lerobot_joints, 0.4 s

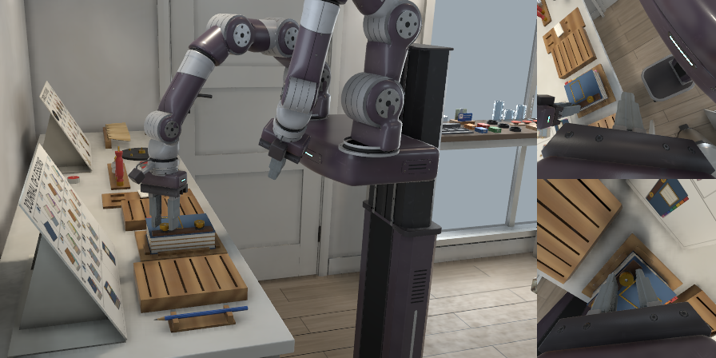R joints -27 47 27 69 0 37 155, 481 23 944, 0 0 -100, 79 -61 0, 34. L joints 8 -13 44 134 65 35 -19, 242 98 1072, 3 -53 -85, -77 54 -36, 0. Torso joints 823. Base. Camera 645 1284 1426, -30 -91 -28, -95 30 3
{"right_j1.pos": -26.8, "right_j2.pos": 47.0, "right_j3.pos": 27.4, "right_j4.pos": 68.7, "right_j5.pos": 0.0, "right_j6.pos": 36.7, "right_j7.pos": 154.6, "right_grip.pos": 36, "left_j1.pos": 8.2, "left_j2.pos": -12.6, "left_j3.pos": 44.4, "left_j4.pos": 134.5, "left_j5.pos": 64.9, "left_j6.pos": 35.3, "left_j7.pos": -18.8, "left_grip.pos": 0, "t1.pos": 823.0, "forward.pos": 0.0, "left.pos": 0.0, "turn_left.pos": 0.0}

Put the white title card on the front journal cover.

{"right_j1.pos": -22.4, "right_j2.pos": 38.5, "right_j3.pos": 29.2, "right_j4.pos": 75.8, "right_j5.pos": 0.1, "right_j6.pos": 36.0, "right_j7.pos": 135.9, "right_grip.pos": 36, "left_j1.pos": 8.1, "left_j2.pos": -12.6, "left_j3.pos": 44.5, "left_j4.pos": 134.5, "left_j5.pos": 65.0, "left_j6.pos": 35.3, "left_j7.pos": -18.8, "left_grip.pos": 0, "t1.pos": 823.0, "forward.pos": 0.0, "left.pos": 0.0, "turn_left.pos": 0.0}
